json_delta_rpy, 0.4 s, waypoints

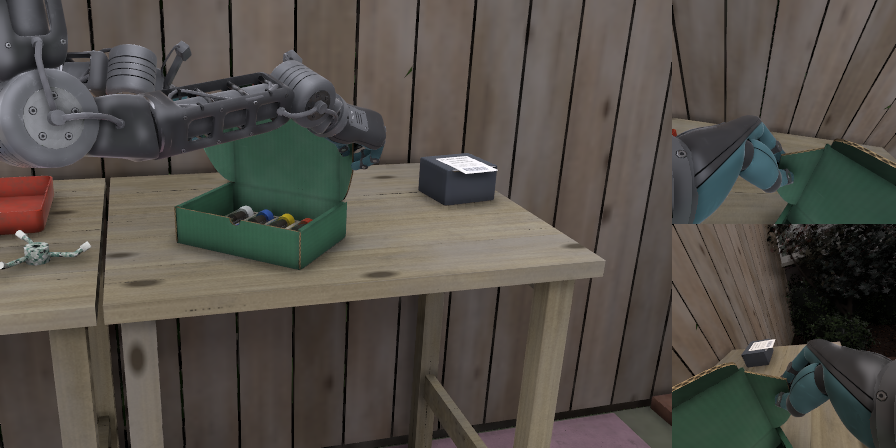R 555 -268 169, 42 60 -68, 83 -55 4, 0, tips 15 39 123, 21 51 125, 3 54 125, -13 50 122. L 467 -2 166, 70 -20 -68, -30 -95 -3, 0, tips 14 -37 124, 22 -48 125, 4 -52 125, -13 -49 122. Base. Camera -289 -1058 458, 67 65 -34, 70 -71 3

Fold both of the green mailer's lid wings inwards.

{"right": {"position": {"x": -18.7, "y": 18.6, "z": -0.9}, "rotation": {"roll": 0.2, "pitch": 0.5, "yaw": -3.9}, "thumb": {"thumb_x": 3.2, "thumb_y": 19.0, "thumb_z": -8.1}, "index": {"index_x": -1.1, "index_y": -12.4, "index_z": -5.8}, "middle": {"middle_x": 0.7, "middle_y": -5.9, "middle_z": -3.0}, "ring": {"ring_x": 1.5, "ring_y": -4.8, "ring_z": -2.4}}, "left": {"position": {"x": -3.6, "y": -26.3, "z": 0.8}, "rotation": {"roll": -0.1, "pitch": 0.0, "yaw": 3.8}, "thumb": {"thumb_x": 4.3, "thumb_y": -24.8, "thumb_z": -9.9}, "index": {"index_x": -2.1, "index_y": 12.0, "index_z": -5.2}, "middle": {"middle_x": 0.3, "middle_y": 4.5, "middle_z": -2.3}, "ring": {"ring_x": 2.1, "ring_y": 5.4, "ring_z": -2.2}}}
